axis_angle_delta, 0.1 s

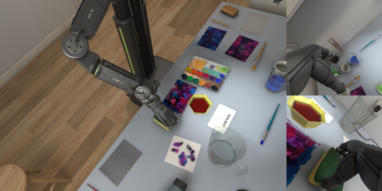R 427 -444 772, 0 0 -100, 100 -7 0, 73, tips 13 -8 103, 17 79 105, 3 76 105, -11 74 102, -23 72 92. L 564 -27 1133, 0 0 -100, -100 0 0, 81, tips 13 10 103, 18 -89 104, 3 -90 105, -11 -90 102, -24 -88 86. Camera 662 -738 1596, -41 34 -84, 80 58 -15

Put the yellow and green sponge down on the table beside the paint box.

right position: -1.8 0.0 -0.2; rotation: 0.47 0.87 -0.11 0.2; gripper: 5.9; thumb: 0.0 0.8 0.1; index: 0.0 -0.3 0.1; middle: 0.0 -0.2 0.0; ring: 0.0 -0.2 0.0; little: 0.0 0.0 0.0
left position: 0.0 0.0 0.0; rotation: -0.28 -0.87 0.40 0.1
